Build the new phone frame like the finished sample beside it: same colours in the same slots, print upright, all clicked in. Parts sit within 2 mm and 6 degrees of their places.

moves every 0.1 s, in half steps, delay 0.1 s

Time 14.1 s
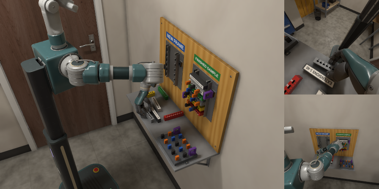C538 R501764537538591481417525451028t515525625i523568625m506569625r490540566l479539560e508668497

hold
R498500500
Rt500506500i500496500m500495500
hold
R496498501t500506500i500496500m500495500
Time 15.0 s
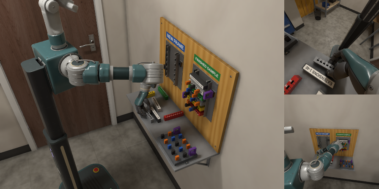C538 R501765537538591481417525451019t515530625i524563626m506564626r490540566l479539560e508669497

Rt501512497i500497499m500495498r500500497l500500497
Rt501513497i499495499m500494498l501500497
Rr500500497
Ri499494498r500500497l501501497
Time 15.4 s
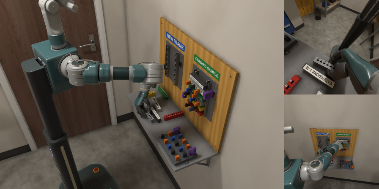C538 R501765537538591481417525451016t515532624i524564626m507564625r490540564l479539557e508669497

hold
Rr500500497
Rt501511497r500500497l500500498
hold
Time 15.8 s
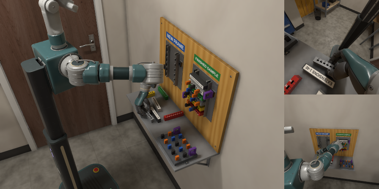C538 R501765537538591481417525451016t515532624i524563625m507563625r490540561l479540555e508669497

R496492499r500501497l500500498
R496478499
R492462500504498499500
R488452503512496499500r499501499l500501499
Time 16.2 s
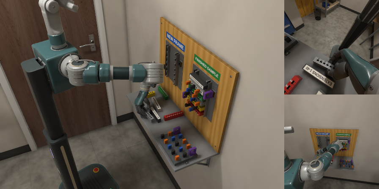C538 R501764536538591481417525451016t515532624i524563625m507563625r490541557l479540552e508668497

R488454503520494499500
R490464502531490499500
R493472504535488500500m499494498r500502499l500501499
R493474506537490499500
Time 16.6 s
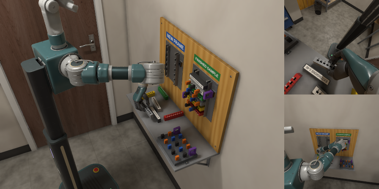C538 R499754538539592500420534451016t515532624i524563625m507563625r490542556l478541551e508661483

R494476508539490499500
R494476508539490499500
R494474510537490499500
R493474512537492499500
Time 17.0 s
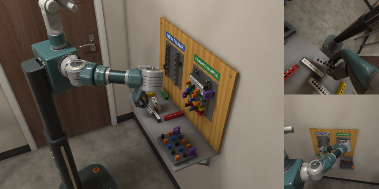C538 R498750540539589525423546456016t515532624i524563625m506563625r490543556l478542551e506661470

R493474514539492499500
R495474515539494499500
R495474515539494499500
R494474520539494499500
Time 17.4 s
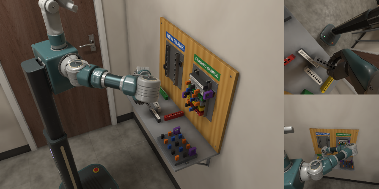C538 R498743544537576554426559468016t515532624i524563625m506563626r490543556l478542551e499662453

R495472522539496499500
R495472524539498501500
R496472526539498501500
R496472528539498501500
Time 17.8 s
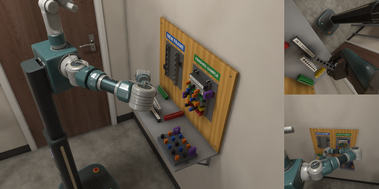C538 R497737549536560572427565482016t515532624i524563625m506563626r490543556l478542551e494663446

R497472530540498503500
R497470532540500503500
R500468533540502503500
R498468535538504503500
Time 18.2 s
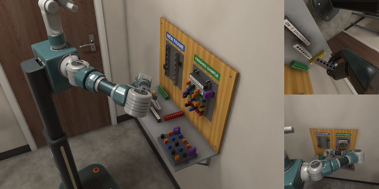C538 R497730555534537586426567501016t515532624i524563625m506563626r490543556l478542551e491665441

R501466539538508505500
R502464541538510505500
R506462544536514504500
R511460545534518504500
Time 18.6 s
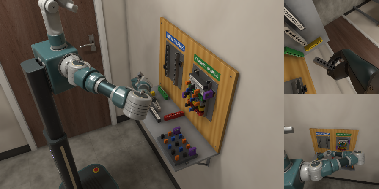C538 R499722563538513592424561523016t515532624i524563625m506563626r490543556l478542551e490668440

R516460539528524504500
R520462532517532504500
R521464528508534500500e523480529
R523472519500534498500
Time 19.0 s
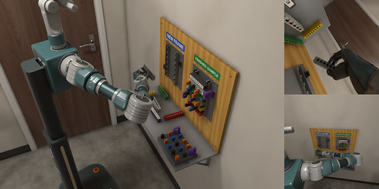C538 R504714571554497584429552547016t515532624i524563625m506563626r490543556l478542551e492673443

R522484507491534496500
R523486501486534493500
R522492497481532490500
R522494497477532489500
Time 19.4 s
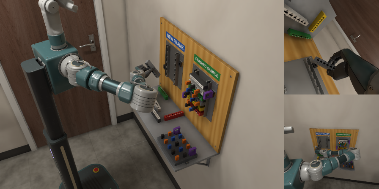C538 R510710573573499568444556561016t515532624i524563625m506563626r490543556l478542551e497666451

R519496495475530490500
R518496496474528488500
R518496496474528486500
R516498496474526486500
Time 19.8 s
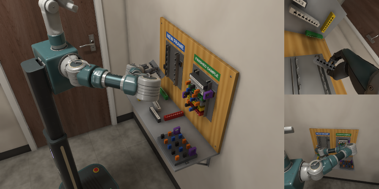C538 R516709571586503551462571560016t515532624i524563625m506563626r490543556l478542551e502661461

R516500496474526486500
R516500498474524486500
R514498499472524484500
R514498499472522484500t501510497m500493497
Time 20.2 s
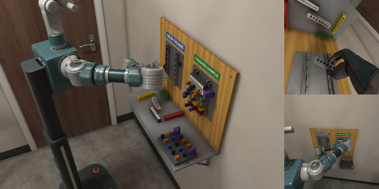C538 R520710569594501534481585550016t515532624i524563625m506563626r490543556l478542551e506657474

R513500501472522484500e508484570
R513500501471520482500e504484575
R511500504469520483500
R511500504469518483500
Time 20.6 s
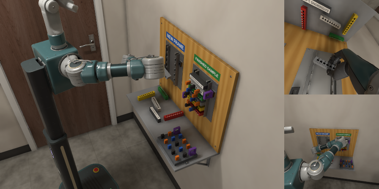C538 R524710569598495519498595532016t515532624i524563625m506563625r490543556l478542551e508654490

R509500504472516484500
R507500504474516486500
R505500505476512487500
R503498503484508492500
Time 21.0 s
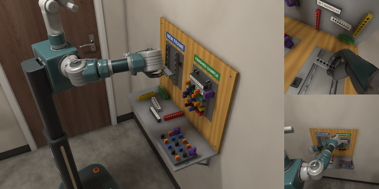C538 R527710569599486508514599508016t515532624i524563625m506563625r490543556l478542551e507653506

R502498501488506495500
R500498502493504496500
R499500502495504497500
R498500500498502499500
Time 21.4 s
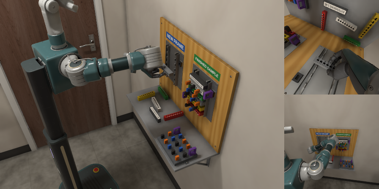C538 R528709570598483505517598500016t515532624i524563625m506563625r490543556l478542551e507654509

R496498501
hold
hold
hold
R500498502
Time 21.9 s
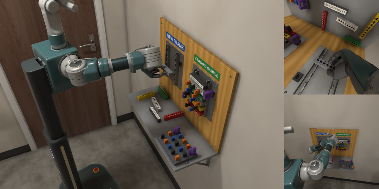C538 R528709570598482505518598499016t515532624i524563625m506563625r490543556l478542551e507654509

R505498505500500502500
R507498504503500503500
R507498504
R505498505
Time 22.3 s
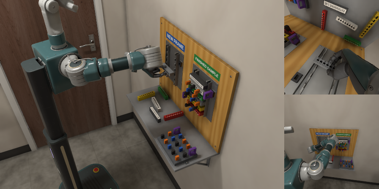C538 R529709570599484504516599500016t515532624i524563625m506563625r490543556l478542551e507654509

R505498503
R503498503
R503498503
R503498503
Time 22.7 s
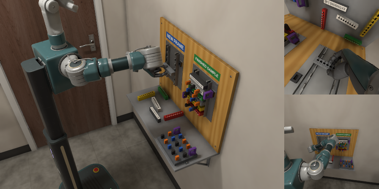C538 R531709571599484504516599500016t515532624i524563625m506563625r490543556l478542551e507653508

R503498503
hold
hold
R500498502t501515496i499492498m500492497r500500501l501500501
R502498501t503530488i498485495m499485493r500499502l501499502
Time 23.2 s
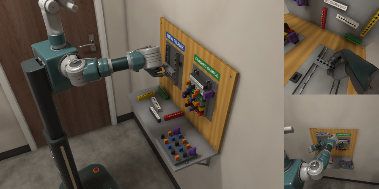C538 R532709571599484504516599500016t515532624i524563625m506563625r490543556l478542551e507653508

Rt506544476i496477490m498477488
Rt506545474i496476489m498476487r499500500l500499500
R502498501t506545473i497475489r500501499l500501499
R502498501
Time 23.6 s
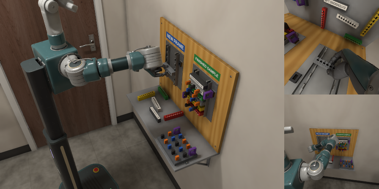C538 R532709571599484505516599500014t516533624i520562624m508562625r490542557l478541552e507653508

R507498502i499476489
R511496502t505546473i493477490r500500499
R515496503
R521496503
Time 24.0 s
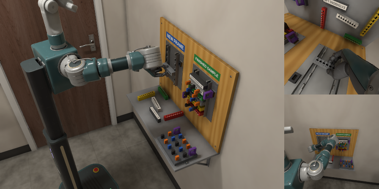C538 R532709572599484505516599500013t517533624i525561625m508562624r490543556l478542551e507654508

R524494505
R526494504t506547471i495477490m497478488
R528494506
R528494506
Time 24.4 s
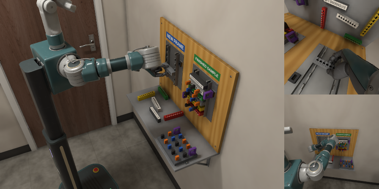C538 R533710572599485505515599500013t517533624i529561625m506561624r490543556l478542551e507654508

Ri489480491
hold
hold
Ri498477490
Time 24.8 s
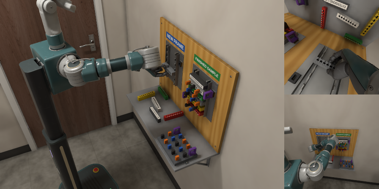C538 R533709572599485505515599500013t516533624i522562625m504562623r490543556l478542551e507654508

hold
hold
R511494502i490479491
R499494496
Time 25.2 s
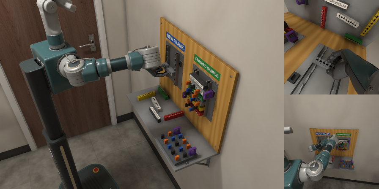C538 R533710572599485505515599500013t518532624i532560624m505561623r490543556l478542551e507654508

R495496495
R493496496
hold
hold
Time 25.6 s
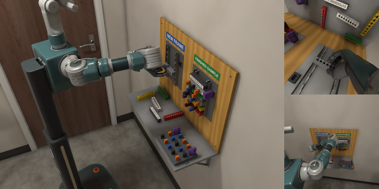C538 R533710572599484505516599500013t517533624i529561625m504561624r490543556l478542551e507654508

R496498499t504537481i493483493m501483492
R498498499t501514496i497494499m501494498
Rt500499500i501500500m499500500
Rt500499500i501501500m499501500
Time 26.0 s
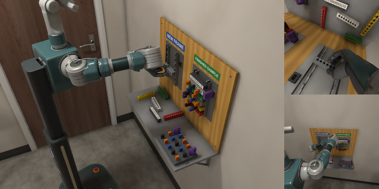C538 R533709572599484505516599500014t517532624i528562625m506562624r490543556l478542551e507654508

R486498493t500498500i501501500m499501500
R472498488498500500500t500500499e500494500
R469500489490494502500t500497499i501503499m499502499
R472500494483488506500t500491500i500508499m500510500r500500503l500500502
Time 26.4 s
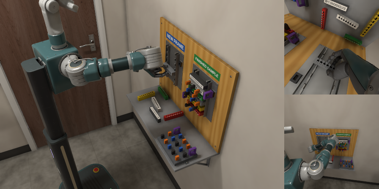C538 R531709570599484505516599500019t516530624i529564625m504564624r490543556l478542551e507653508

R477504497475484508500t499492500i496507500m501509501r500499504l501498505
R479508499470482511500m502505501r500496505l500499503
R480510501468480512500t499499500i496500501m502500501r500498505l501498505
R480510501470480511500i498499500m501498500r500500504
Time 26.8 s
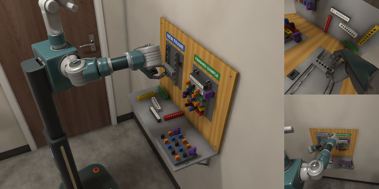C538 R526711570598492518511598484035t516522624i526571625m505573625r490541560l478541555e507651507

R478514501470480513500i498499500r500501503
R476516504470480513500i499500500m500499500r500500502l500500502
R477516506470478513500r500500502
R479518505470478513500r500500502
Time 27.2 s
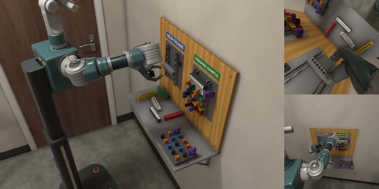C538 R522714571594506533506593464033t515522624i524571625m506571625r490541565l479539558e506648508

R479520507472478513500
R477522508472478513500
R477524508472478513500
R478526509472478513500
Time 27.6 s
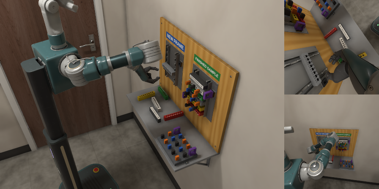C538 R517720573586523545505584446033t515522624i524571625m506571625r490541566l479540559e506646509

R478526509472478513500
R478528509472476513500
R477528508472476513500
R477530508473476515500
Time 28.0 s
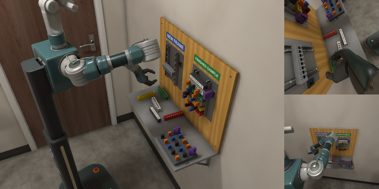C538 R513726575575541552508572431033t515522624i524571625m506571625r490541566l479540559e505646512

R478530509473476515500
R480532509474474512500e502524508
R480534509474474512500e503528505
R479534507474474512500
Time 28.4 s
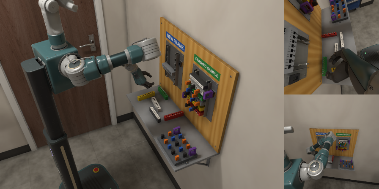C538 R507735577558561554517556419033t515522624i524571625m506571625r490541566l479540559e505649515

R480534509474474512500
R480536509474474512500
R483536506476474512500
R483536506476472512500
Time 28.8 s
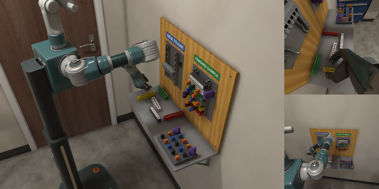C538 R503742578544574552527544414033t515522624i524571625m506571625r490541566l479540559e504651519

R485538506476472512500
R487538505478472509500
R489532505481474507500
R490526502485480506500
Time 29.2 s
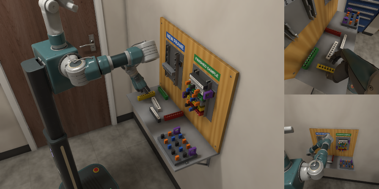C538 R500751579527585545542532415033t515522624i524571625m506571625r490541566l479540559e503654523

R492520502489484505500
R494514501493490504500
R496508501494494501500
R496504501496496501500
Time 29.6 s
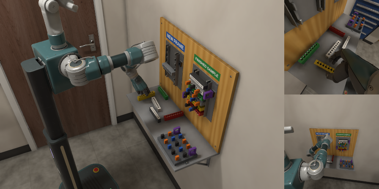C538 R499756580518590540551526418033t515522624i524571625m506571625r490541566l479540559e502656525

hold
hold
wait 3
R500510502
R501522504500500498500
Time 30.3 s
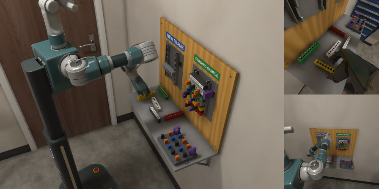C538 R499756580517591539552525419033t515522624i524571625m506571625r490541566l479540559e502657526

R499530502
R499530502
R498528500
R498524499
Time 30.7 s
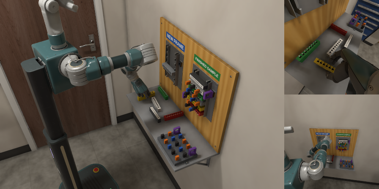C538 R499763580518591539552525418033t515522624i524571625m506571625r490541566l479540559e501661528

hold
hold
R496500501
Rt500504500i500495500m500495500
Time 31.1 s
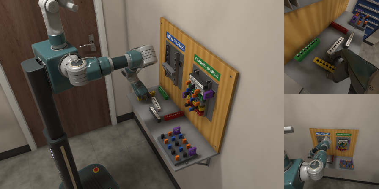C538 R499765580518591539552525418033t515522624i524571625m506571625r490541566l479540559e501663528

hold
R498498500t500504500i500495500m500495500
Rt500504500i500495500m500495500
Ri500495500m500495500
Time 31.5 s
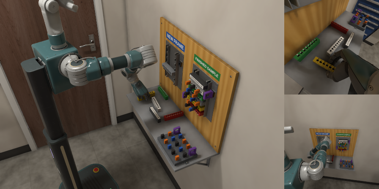C538 R499765580518591539552525418025t515526624i524566625m506566625r490541566l479540559e501663528

Rt500503500i500495500m500495500
Rt500499500i500494500m500495500
Rt500502500i500499500m500499500
Rt500507499i499498499m500499499r500500499l500500499
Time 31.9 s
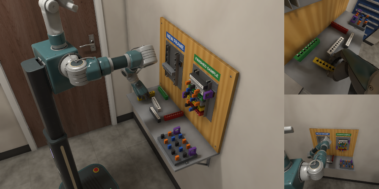C538 R499765580518591539552525418019t515527625i524561626m506561626r490541566l479540559e501663528

Rt501513497i499497498m500498498r500500497l500500497
Rt501513496i499495498m500495497l501500497
Rt501512497i499493498m500493498r500500497
Rr500500497l501501498
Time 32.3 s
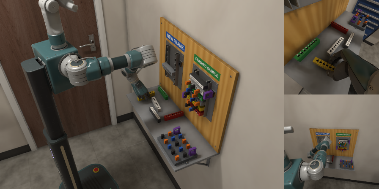C538 R499765580518591539552525418016t516530624i524561625m506562625r490541564l479540557e501663528

Rl500500498
Rr500500497l500500498
R496494501r500500497l500500498
R496484501502502500500
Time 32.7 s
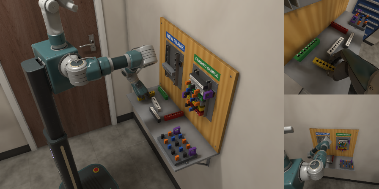C538 R499765580518591539552525418016t515529624i524561625m506561626r490541560l479540554e501663528

R498478499508508498500r500501497l500501498
R499478496515516494500
R503478495520522491500
R503476495524524490500i499494498m499494497r499501499l500501499
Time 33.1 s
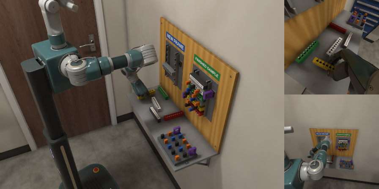C538 R500761580523587544546530417016t515529624i524561625m506561626r491541557l479541552e502661525

R502476493526524490500
R504474493526526490500e511510471
R507474494524526490500
R506474492524526490500
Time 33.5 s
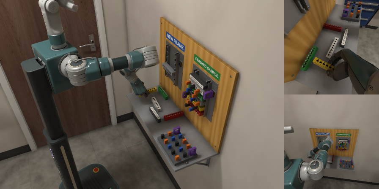C538 R501756579536577553535541416016t515529624i524561625m506561625r490542557l478542551e504661521

R507474494526526490500
R509474494526526488500
R510472491526524488500
R510472491526524490500e506514472
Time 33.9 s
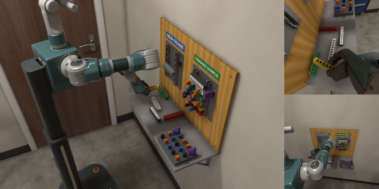C538 R504750578552563557522554419016t515529624i524561625m506561625r490542557l478542551e505662517

R513470493526524490500
R515470492526526488500
R515468492526526488500
R513470493526524488500
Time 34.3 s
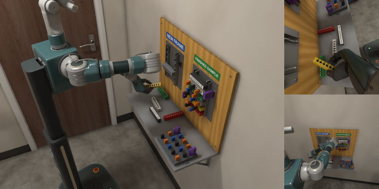C538 R508743576567547557513568428016t515529624i524561625m506561625r490542557l478542551e506663512

R513470493526524488500
R515470492526524488500
R515468494528524487500
R515468494528522487500
